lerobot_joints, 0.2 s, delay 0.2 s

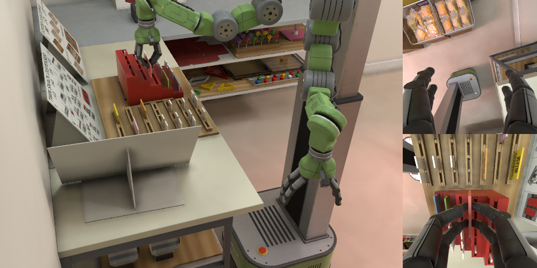R joints 10 0 58 61 107 163 96, 523 -271 1041, 1 0 -100, 100 1 1, 0, tips 18 -7 147, 18 8 146, -18 8 146, -18 -8 146. L joints 62 -30 69 71 125 141 -136, 244 506 971, 0 0 -100, 95 -32 0, 126, tips 18 74 147, 18 -74 147, -18 -74 147, -18 74 147. Torso joints 821. Base. Camera 840 1282 1872, -26 -76 -60, -95 32 2
{"right_j1.pos": 9.7, "right_j2.pos": -0.3, "right_j3.pos": 57.9, "right_j4.pos": 60.9, "right_j5.pos": 106.5, "right_j6.pos": 163.5, "right_j7.pos": 96.2, "right_grip.pos": 0, "right_thumb_x.pos": 18.2, "right_thumb_y.pos": -7.2, "right_thumb_z.pos": 146.5, "right_index_x.pos": 18.4, "right_index_y.pos": 8.4, "right_index_z.pos": 146.3, "right_middle_x.pos": -18.4, "right_middle_y.pos": 8.0, "right_middle_z.pos": 146.1, "right_ring_x.pos": -18.4, "right_ring_y.pos": -7.8, "right_ring_z.pos": 146.3, "left_j1.pos": 62.3, "left_j2.pos": -30.4, "left_j3.pos": 69.2, "left_j4.pos": 70.9, "left_j5.pos": 125.3, "left_j6.pos": 141.1, "left_j7.pos": -135.8, "left_grip.pos": 100, "left_thumb_x.pos": 18.4, "left_thumb_y.pos": 74.0, "left_thumb_z.pos": 146.6, "left_index_x.pos": 18.4, "left_index_y.pos": -74.1, "left_index_z.pos": 146.5, "left_middle_x.pos": -18.4, "left_middle_y.pos": -74.1, "left_middle_z.pos": 146.5, "left_ring_x.pos": -18.4, "left_ring_y.pos": 74.1, "left_ring_z.pos": 146.5, "t1.pos": 821.4, "forward.pos": 0.0, "left.pos": 0.0, "turn_left.pos": 0.0}

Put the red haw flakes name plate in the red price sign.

{"right_j1.pos": 13.8, "right_j2.pos": -4.0, "right_j3.pos": 52.0, "right_j4.pos": 68.7, "right_j5.pos": 110.6, "right_j6.pos": 158.8, "right_j7.pos": 96.3, "right_grip.pos": 0, "right_thumb_x.pos": 18.2, "right_thumb_y.pos": 4.0, "right_thumb_z.pos": 141.1, "right_index_x.pos": 18.4, "right_index_y.pos": -8.2, "right_index_z.pos": 138.1, "right_middle_x.pos": -18.4, "right_middle_y.pos": -8.5, "right_middle_z.pos": 138.0, "right_ring_x.pos": -18.4, "right_ring_y.pos": 7.7, "right_ring_z.pos": 138.9, "left_j1.pos": 62.3, "left_j2.pos": -30.3, "left_j3.pos": 69.1, "left_j4.pos": 70.9, "left_j5.pos": 125.4, "left_j6.pos": 141.1, "left_j7.pos": -135.7, "left_grip.pos": 100, "left_thumb_x.pos": 18.4, "left_thumb_y.pos": 74.0, "left_thumb_z.pos": 146.6, "left_index_x.pos": 18.4, "left_index_y.pos": -74.1, "left_index_z.pos": 146.5, "left_middle_x.pos": -18.4, "left_middle_y.pos": -74.1, "left_middle_z.pos": 146.5, "left_ring_x.pos": -18.4, "left_ring_y.pos": 74.1, "left_ring_z.pos": 146.5, "t1.pos": 821.4, "forward.pos": 0.1, "left.pos": 0.1, "turn_left.pos": 0.0}
